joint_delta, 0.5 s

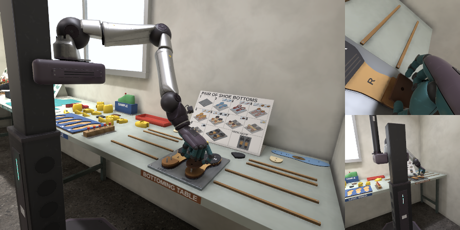R joints 32 84 -42 96 -28 -26 88, 250 -487 56, 3 1 -100, 6 -100 -1, 32, tips 15 15 108, 16 79 108, 7 45 63, -10 43 56, -22 42 51. Torso joints 854. Base. Camera -328 -803 378, 78 59 -23, 61 -79 7

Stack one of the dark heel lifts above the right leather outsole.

R491518498486511516495485t500506499i500494499m500500500r500500500l501500500 B500500500
